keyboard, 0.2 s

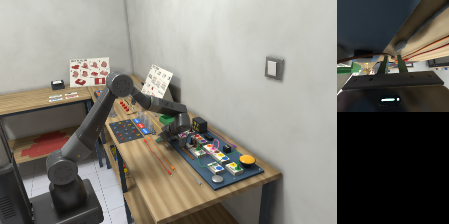R -91 667 1222, -59 65 49, -64 0 -77, 25. Base. Camera 1483, -2 38 92, 100 6 0

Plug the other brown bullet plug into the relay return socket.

> a1 f1 x25
